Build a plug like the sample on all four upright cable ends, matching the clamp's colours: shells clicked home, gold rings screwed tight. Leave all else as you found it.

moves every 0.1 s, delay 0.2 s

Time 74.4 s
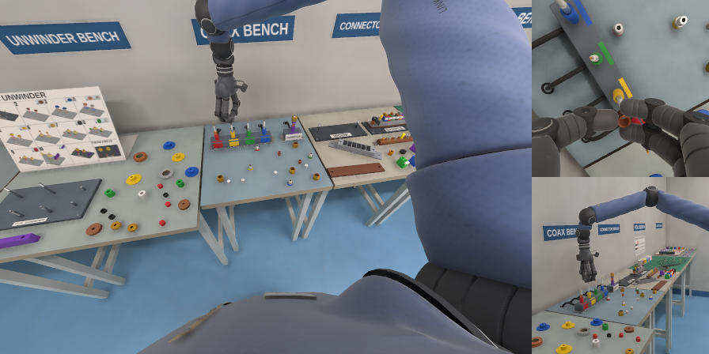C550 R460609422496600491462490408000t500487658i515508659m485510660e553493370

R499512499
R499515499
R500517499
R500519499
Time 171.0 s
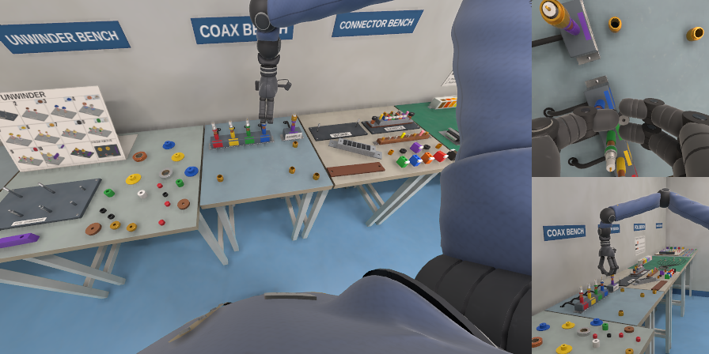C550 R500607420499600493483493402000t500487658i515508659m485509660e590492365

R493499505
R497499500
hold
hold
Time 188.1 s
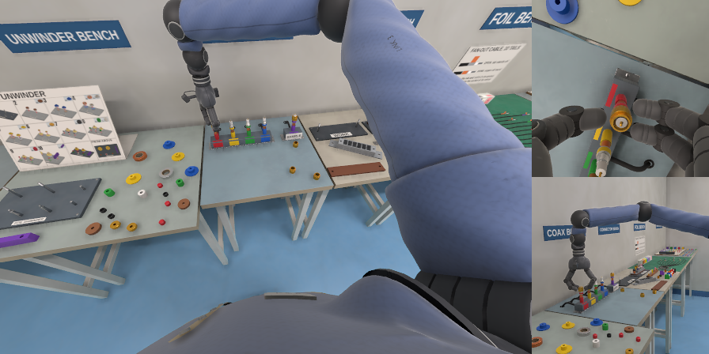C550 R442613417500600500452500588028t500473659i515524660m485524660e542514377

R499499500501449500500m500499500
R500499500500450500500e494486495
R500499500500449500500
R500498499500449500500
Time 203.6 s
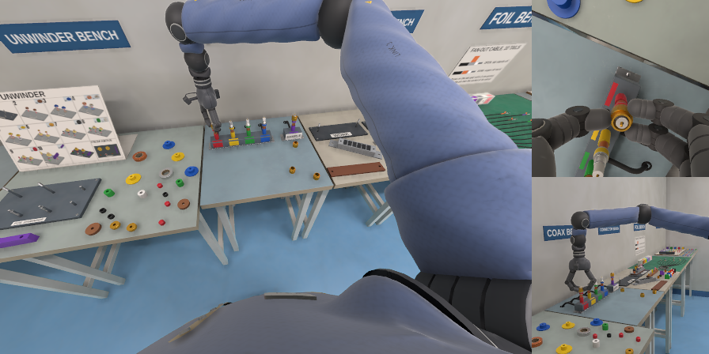C550 R442615417499600500458500591015t500479658i515517660m485516659e543517378

hold
R499499499500500500500
Rt500506497m500497499
hold
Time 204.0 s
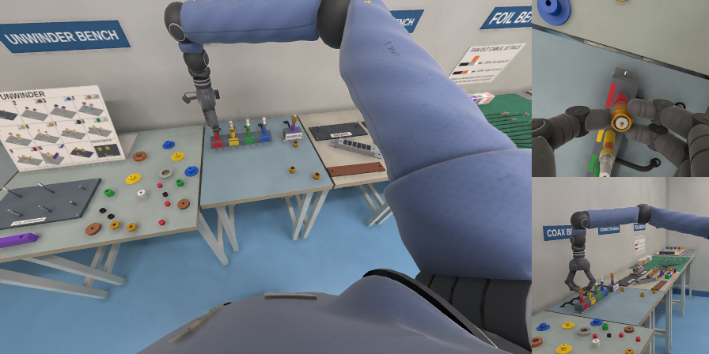C550 R442615417500600500463500593015t500479658i515517659m485516659e542517378

hold
R499499499500500500500
hold
hold
hold
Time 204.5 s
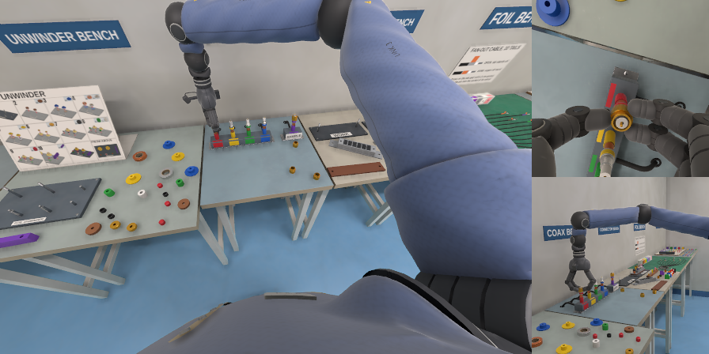C550 R442615418500600500464500593015t500479658i515517659m485516659e543517379

hold
R499499499500500500500
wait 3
R498498498t500504498i500497499m500499500e496498499
R498498498500499499500t500501500i500499500e494494498
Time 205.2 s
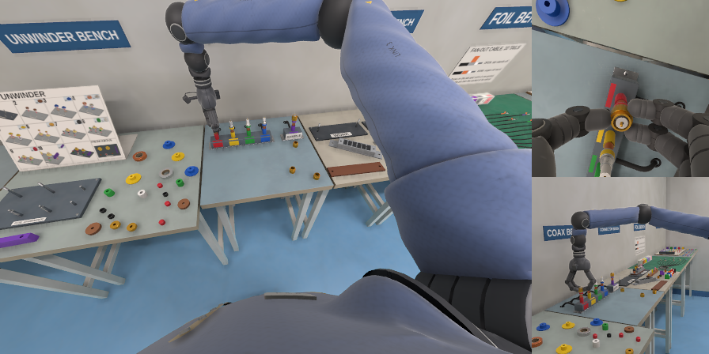C550 R442615418499600500463499593015t500479658i515517659m485516659e543517379

R497498498t500499500i500501500m500501500e494495498
R497498498500499500500t500497500i500503500m500503500e496498499
R498497498t500496500i500504500m500504500e497497499
R499496499500499500500t500496500i500505500m500504500e497494498
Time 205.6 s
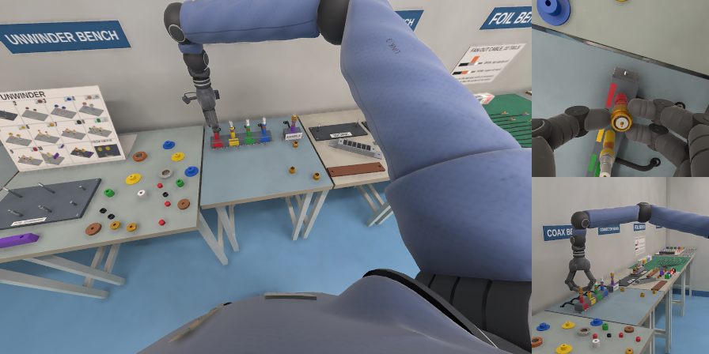C550 R442615417500600500463500593017t500478659i515518660m485517660e542515378

R499496499500492500500t500498500e498500500
R500496499500483500500m500503500e498504501
R501497499500469500500e498497499
R500498499500457500500i500501500m500502500
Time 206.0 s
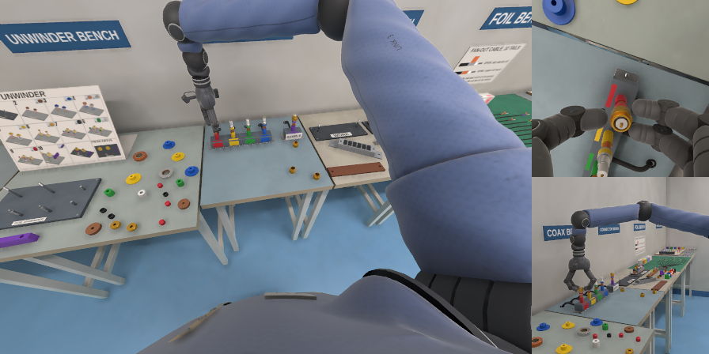C550 R442614417500600500455500589026t500474659i515523660m485521660e542513377

R499498499500451500500
R500499499500449500500e494488496
R500499500500449500500
R500498500500448500500
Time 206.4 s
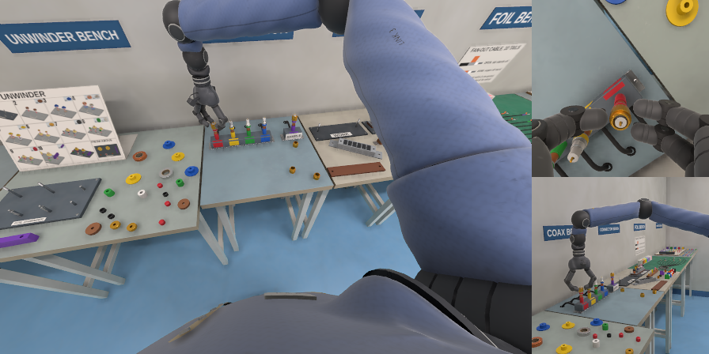C550 R442614417500600500412500547027t500474659i515524660m485523660e541510376

R499499500500448500500e493486494
R499499499500447500500
R499498499500446500500
R500499499500447500500e492484492
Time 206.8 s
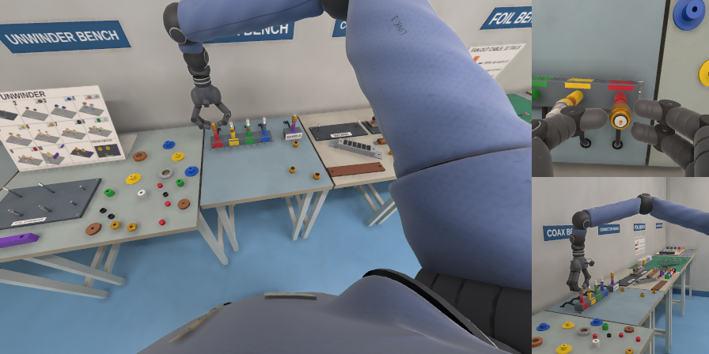C550 R442614418500600500403500474027t500474659i515524660m485524660e539504374

R499498500500448501500
R499498499501447501500
R498499499501447500500e489483490
R498499499500445500500
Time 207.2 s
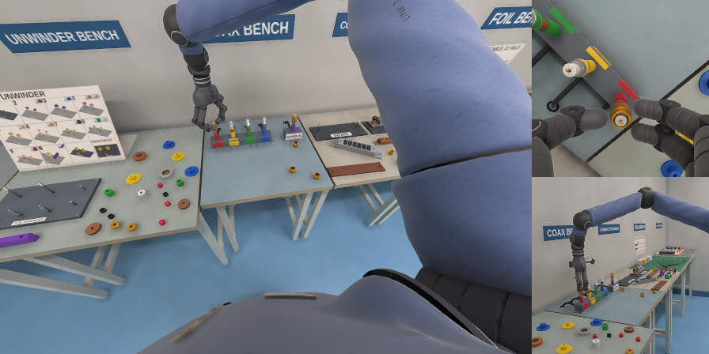C550 R442614418500600500448499414027t500474659i515524660m485524660e537496370

R498498498500445500500
R499498499500444500500e487482488
R500499498500444500500
R499499498500445500500
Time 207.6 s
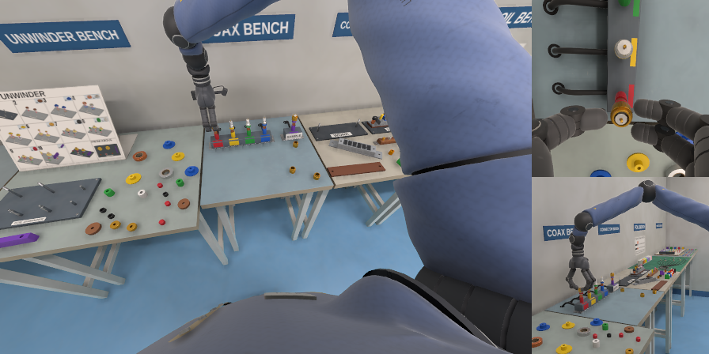C550 R441614418500600500525500403027t500474659i515524660m485524660e533488366

R499499498500445501500e485483486
R499499499500445501500
R500499498500445501500
R500500498500445500500
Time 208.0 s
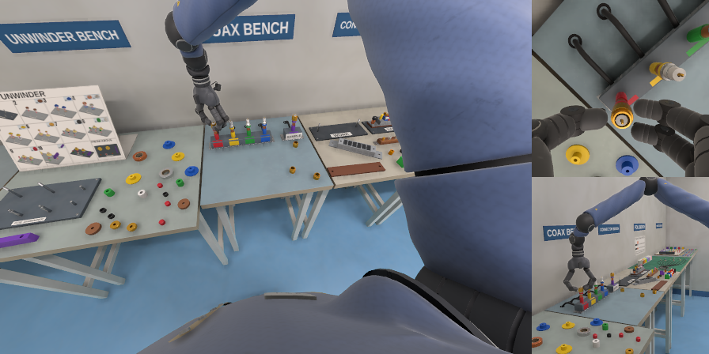C550 R441614418500600500587500451027t500474659i515524660m485524660e526479360

R500500498500445500500
R499500498500447501500e480488485
R499500498500448501500e484491488
R500500498500450501500e491498495
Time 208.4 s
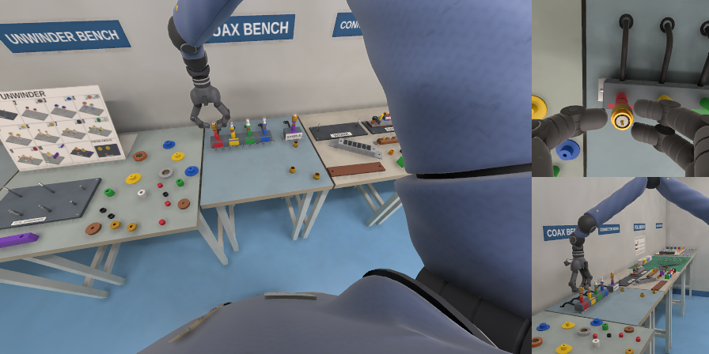C550 R441614418500600500596500528027t500474659i515524660m485524660e519472353

R500501498500451500500e497503501
R501500499500466500500
R499499499500486500500
R499499499
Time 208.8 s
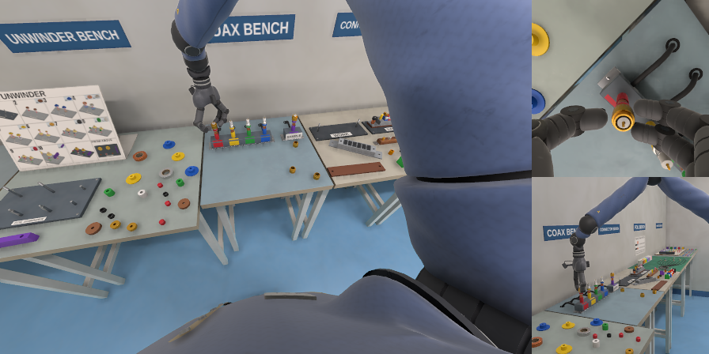C550 R441615417500600500555500584027t500474659i515524660m485524660e515469349

hold
Rt500503500i500498500m500497500
Rt500506500i500495500m500495500e504506506
Rm500495500
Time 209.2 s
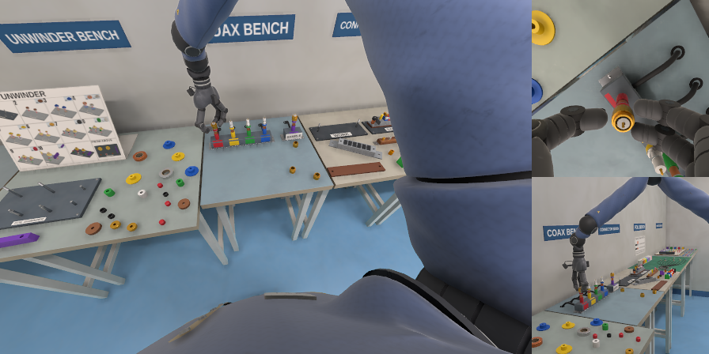C550 R442615417500600500550500587027t500474659i515524660m485524660e515469349

Rt500504500i500495500m500495500e504507507
Rt500499500i500495500m500495500
R499499499500501500500t500499499i500499499m500499499
R499498499500504500500t500506496i500495497m500495497e504508507
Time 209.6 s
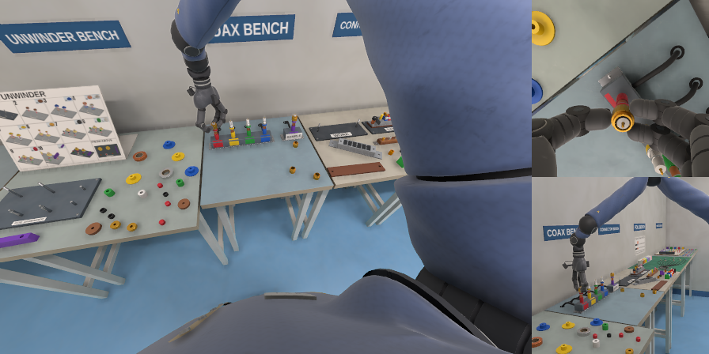C550 R442615417500600500550500586017t500479659i515519660m485518660e517470350

R498499498500514500500t500513493i500491495m500491495e512515514
R499498499501526500500t500515492i500488494m500487493
R499498499500540500500
R498498499500550499500t500514492i500486493m500486493
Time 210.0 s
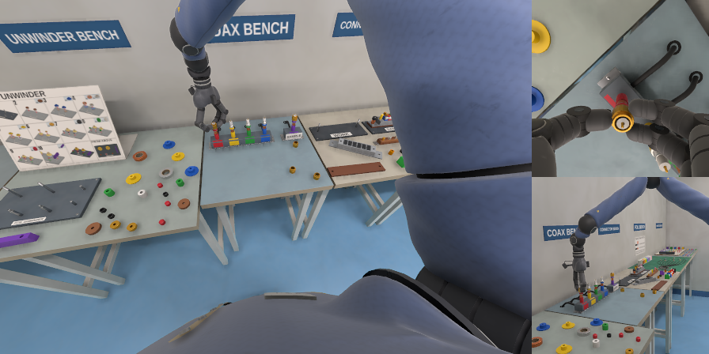C550 R442615418500600500562500579015t500481657i515518660m485518660e520472353

R498498499500556500500
R498498499500556500500
R499498499500557500500
R499498499500556500500
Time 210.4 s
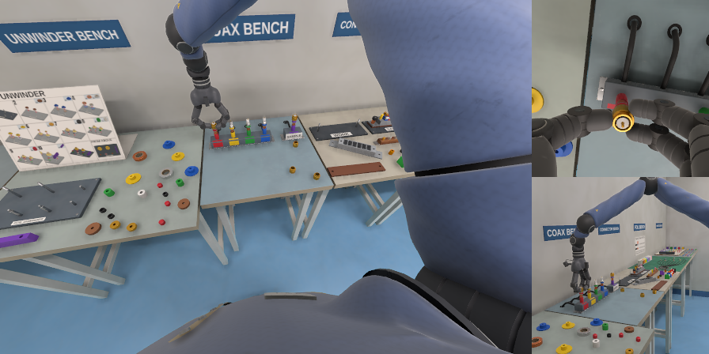C550 R441615418500600501598500518014t500481657i515518660m485517660e526478359

R499498499500555500500
R499498499500554501500e510523514
R499498499500554501500
R499498499500554500500
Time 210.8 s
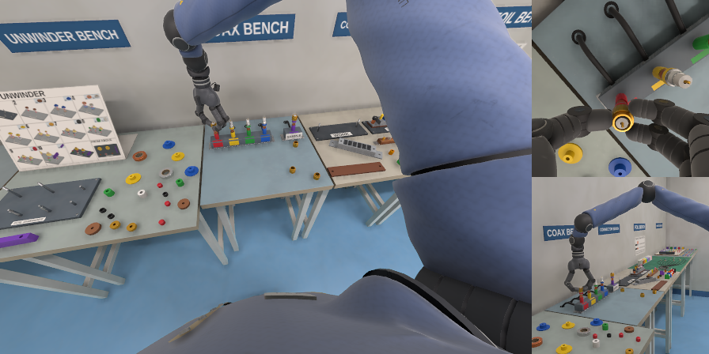C550 R441615418501600500581499442014t500481657i515518660m485517660e532488366

R499498498501554500500
R499498498501554500500e507520510
R499498498500553500500
R499498498500552500500
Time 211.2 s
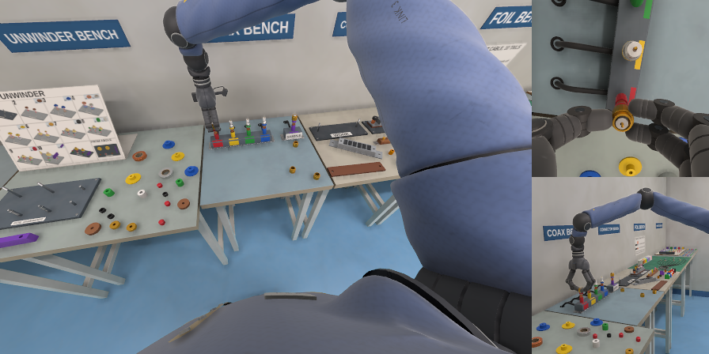C550 R442615418500600500516500401014t500481658i515518660m485517660e536496370

R499498498501551500500
R499498498501550500500e503517507
R499498498501551499500
R498498497500551499500
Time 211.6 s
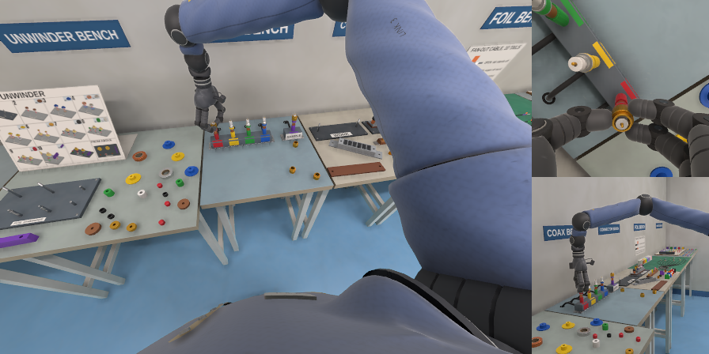C550 R442615418500600500444500417014t500481658i515518660m485517660e540504374

R498497497500550500500e500516505
R498498497500540500500e498505501
R498498498501528499500e494494497
R498498498501520499500e492489496
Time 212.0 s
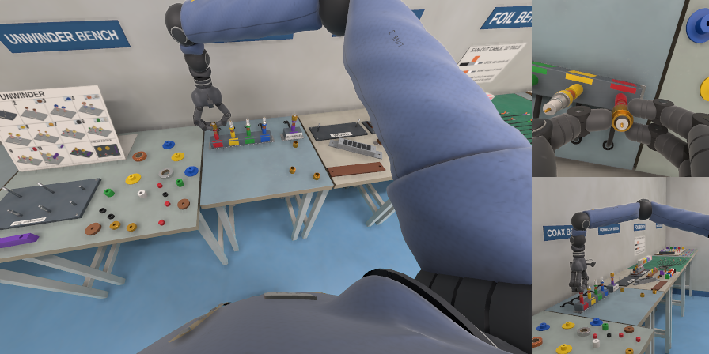C550 R442615418499600499403499475014t500481658i515518660m485516660e541511376

R498498498500519499500e493487495
R498498498500519500500e491484494
R498498498500519499500e490482492
R498498497500519499500e491490495
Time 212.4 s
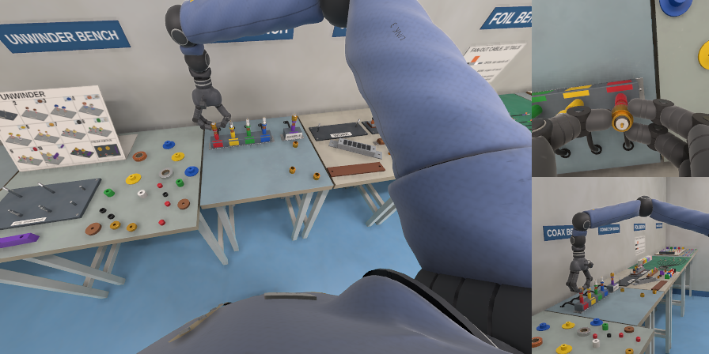C550 R442616418499600500400499506014t500480658i515517660m485516660e541507375

R498498497500519499500t500514493i500486492e493495497
R498498498500519500500e494492496
R498498498500519499500
R498498498500519499500
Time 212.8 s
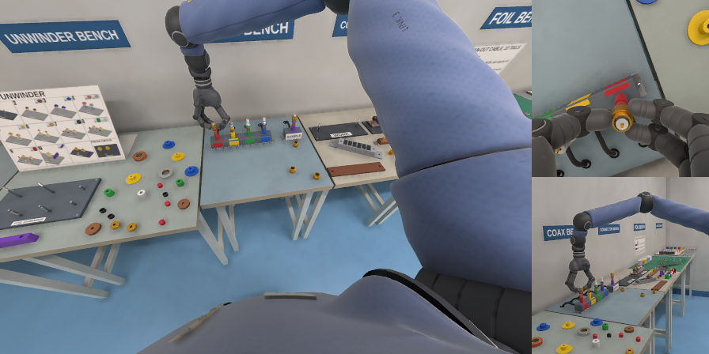C550 R442616418499600500406499533014t500480658i515517660m485516660e539501373

R498498498500519499500
R500499499500495500500
R500499500i500489492m500485491
hold
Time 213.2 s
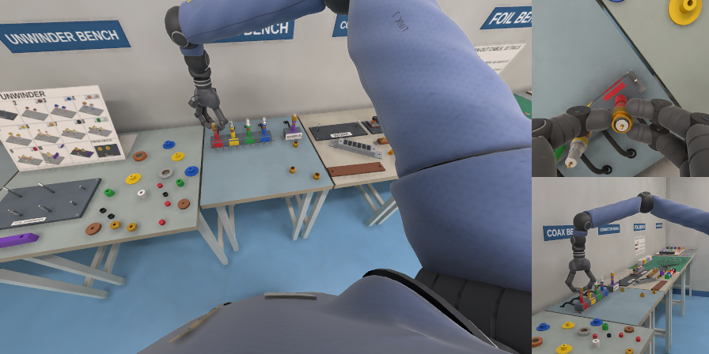C550 R442616417499600500416499555014t500480658i515515660m485518660e539501373

hold
hold
R499499499500503499500
R499499499500507499500
R500499500500509499500
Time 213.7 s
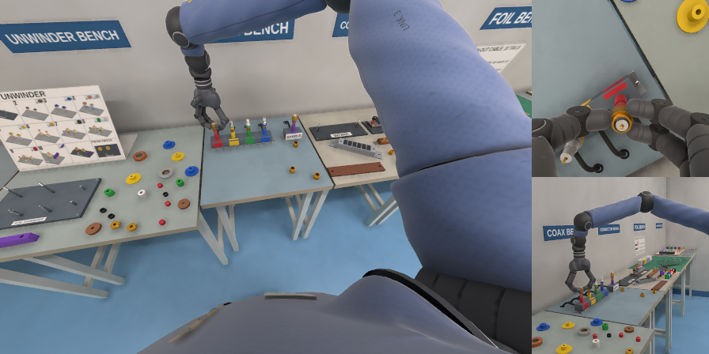C550 R442616417499600500411499545014t500480658i515516660m485518660e540501373

R500499500500508499500e494502500
R500498500500505499500
hold
hold
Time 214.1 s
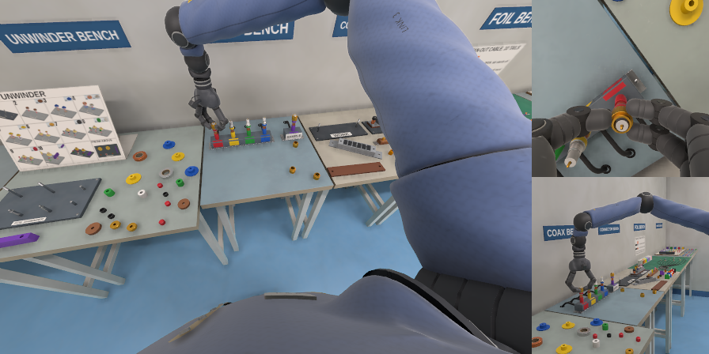C550 R442616417500600501416499554014t500480658i515515659m485518660e539501373

R500499499500500500500
hold
hold
hold
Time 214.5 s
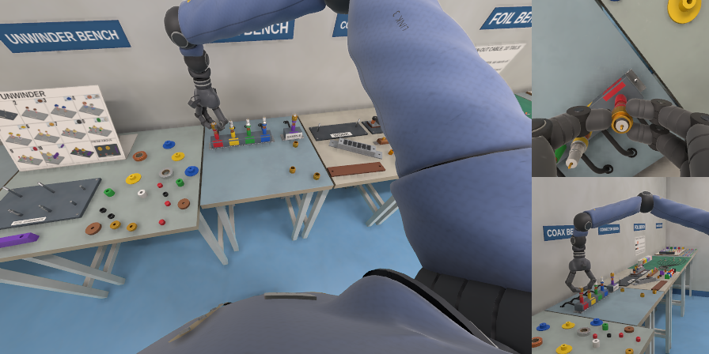C550 R442616417499600501417499556014t500480658i515515659m485518660e540501373

R499499499500500500500
hold
hold
hold
Rt500514494i500490494m500485492
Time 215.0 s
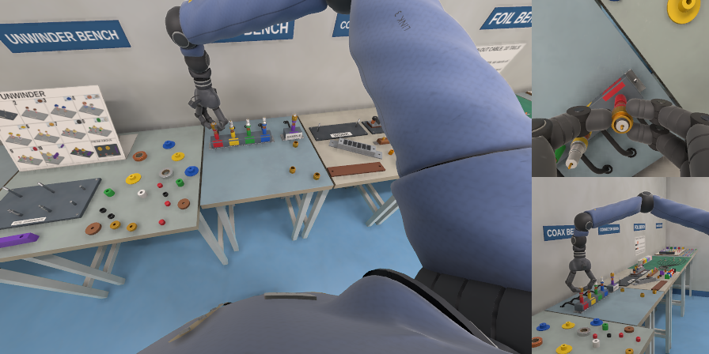C550 R442616417499600501417498555014t500480658i515515659m485518660e540501373

R500498499499501499500t500507497i500495497m500492496
R500498500t500499500i500501500m500499500
Rt500498500i500502500m500501500
Rt500497500i500503500m500503500
R499498499500500499500t500497500i500504500m500505500
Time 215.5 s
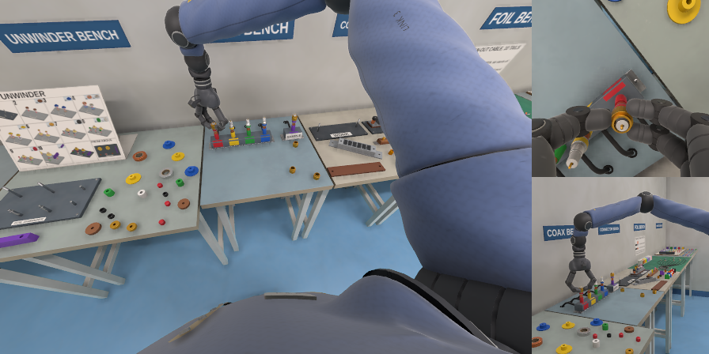C550 R442615417499600500417499556016t500479658i515516660m485518660e540501373

R499498499t500491502i500511500m500509500
Rt500490500i500514500m500510500
R500497499500499500500t500493500i500510500
R500489499500492500500
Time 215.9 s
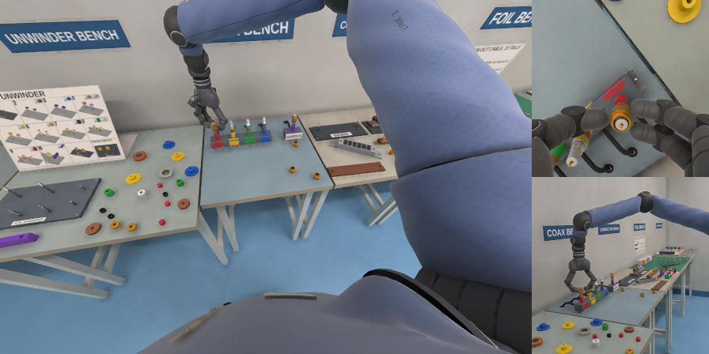C550 R442615418500600500417500556029t500472659i515524660m485525660e539501373

R501480498500485500500i500501500
R510474493500481500500
R521476487500481501500
R533485483500481501500e536482495
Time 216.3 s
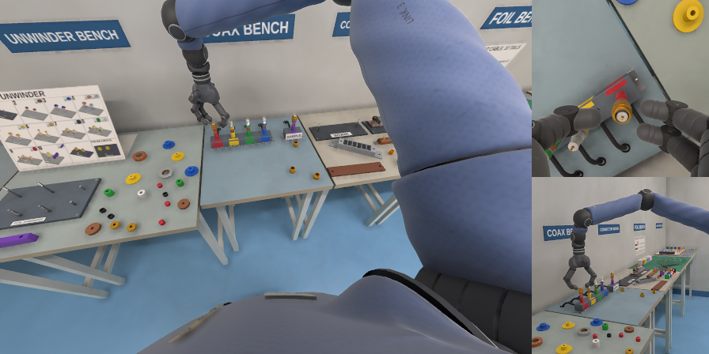C550 R443610417500600500410500543041t500468659i515531660m485530660e539498371

R541496479500481500500e542486495
R543503477500481500500e544492496
R544506477499481500500e545496496
R543507477499481500500e544498496
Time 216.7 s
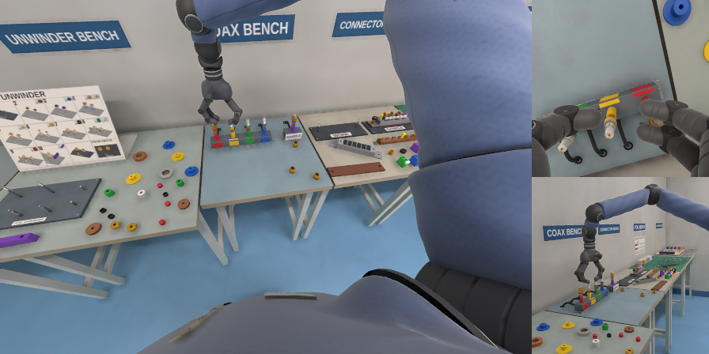C550 R457606410499600501401499517041t500467659i515531660m485531660e553489369

R543508477499481500500e543499495
R542509477499481500500e542500494
R543510478499480500500e542500492
R542511478499481500500e540502492
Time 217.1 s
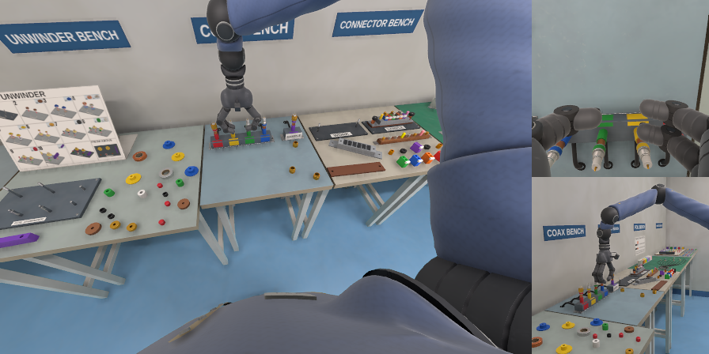C550 R475609401498600500401498489041t500468659i515531660m485531660e572487366

R542511478499481500500e540503491
R542512478499481500500e540504490
R542513478499481500500e539505490
R541513478499481500500e538506489
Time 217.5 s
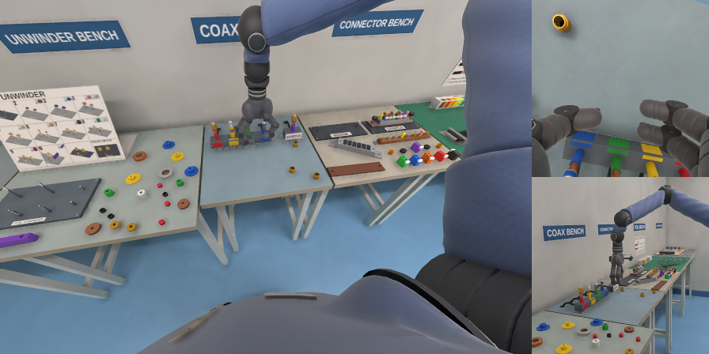C550 R493614392497600499408497461041t500468659i515531660m485531660e590487362

R541514478499481500500e538507488
R540515478499481500500e538512489
R540516479499481500500e543525492
R535517482499481500500e539529494
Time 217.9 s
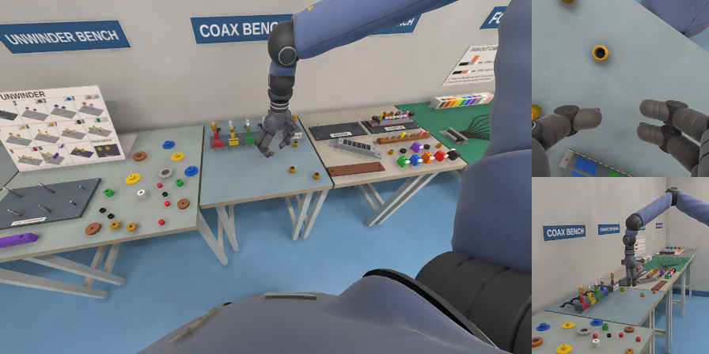C550 R510621383497600498422496437041t500468659i515531660m485531660e606489357

R529517485500481500500
R519514489500481499500
R510510493499482499500
R503505497499489500500
